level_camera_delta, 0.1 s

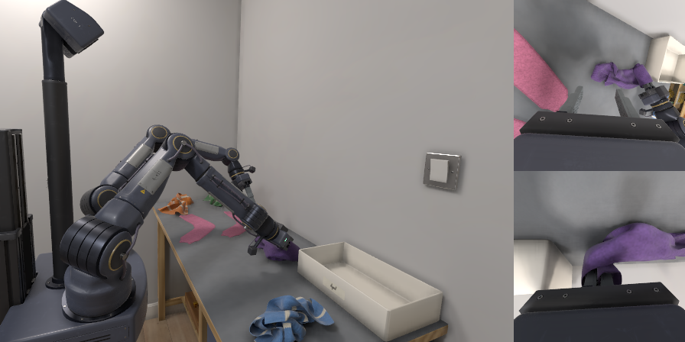R 137 427 1006, 60 67 44, -59 0 81, 4. L -22 321 1231, 41 85 -32, 42 -49 -76, 61. Base. Camera 1231, 1 14 99, 100 -4 0

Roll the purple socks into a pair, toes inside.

R500500500500500500496 L531520494515501506500
